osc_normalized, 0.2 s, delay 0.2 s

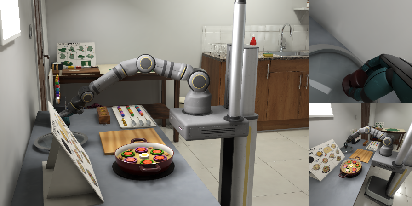R 712 -71 865, 9 -2 -100, 98 -17 9, 23, tips 13 22 104, 18 60 105, 3 55 105. Base. Camera 639 1662 1424, -21 -95 -24, -98 21 0

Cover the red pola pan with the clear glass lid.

[-0.089, 0.035, 0.254, 0.000, 0.000, 0.000, 0.82, 0.000, 0.000, 0.000, 0.000, 0.000, 0.000, 0.000, 0.000, 0.000, 0.000, 0.000, 0.000]
